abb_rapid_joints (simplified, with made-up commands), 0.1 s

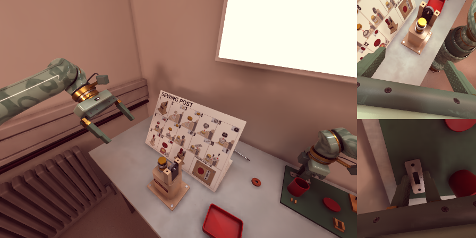R joints 85 66 -97 75 -114 82 -75, 496 -502 21, 0 -1 -100, -87 49 0, 25. L joints 95 52 -75 86 159 -108 -36, 505 209 261, -19 -62 -76, -96 29 0, 110. Torso joints 292. Base. Camera 172 3 543, 81 3 -59, 3 -100 0
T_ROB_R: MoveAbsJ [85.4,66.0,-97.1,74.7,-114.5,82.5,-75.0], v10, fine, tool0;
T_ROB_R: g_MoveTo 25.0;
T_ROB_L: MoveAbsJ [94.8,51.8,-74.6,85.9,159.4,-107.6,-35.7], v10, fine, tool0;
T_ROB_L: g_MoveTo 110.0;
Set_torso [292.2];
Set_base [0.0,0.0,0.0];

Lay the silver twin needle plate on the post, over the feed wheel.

T_ROB_R: MoveAbsJ [87.4,67.0,-97.2,76.4,-115.4,85.1,-75.4], v80, fine, tool0;
T_ROB_R: g_MoveTo 0.0;
T_ROB_L: MoveAbsJ [94.8,51.8,-74.6,86.0,159.4,-107.5,-35.7], v10, fine, tool0;
